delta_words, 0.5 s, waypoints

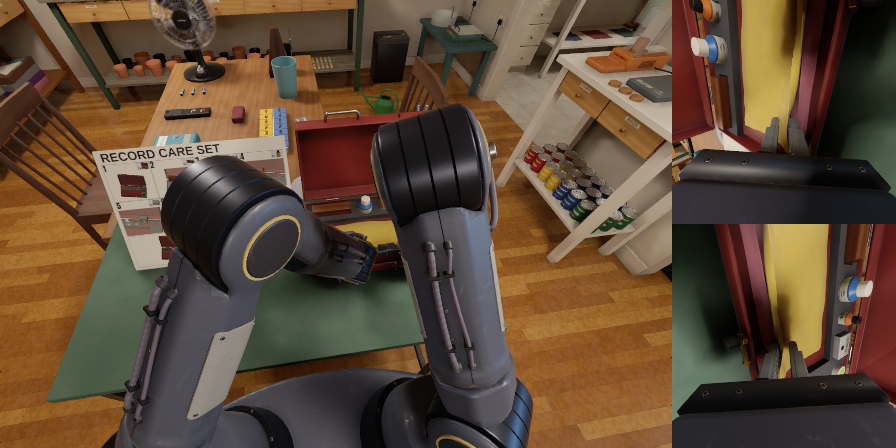R 175 641 430, -9 82 57, -13 -58 81, 14. L 15 642 406, -8 82 57, 12 58 -81, 13. Base. Head -9 52. Camera 674, 0 78 62, 100 0 0

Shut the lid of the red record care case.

R right 6 up 39 near 26 tipnear 3 cw 10 tipleft 6 open 14 L right 4 up 76 near 5 cw 1 tipright 2 open 9 B500500500 E499500
